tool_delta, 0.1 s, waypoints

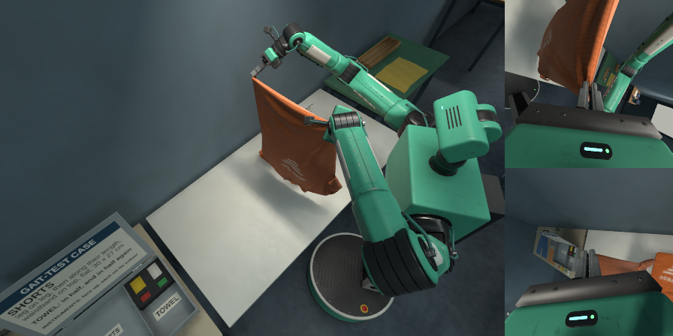R -21 700 955, -74 65 -16, 30 54 79, 3. L 242 689 645, 9 71 70, 36 -68 64, 4. Base. Camera 2240, -3 82 56, 100 4 0

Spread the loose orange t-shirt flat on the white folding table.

R499505494500499499503 L496505503500500500496 B500500500
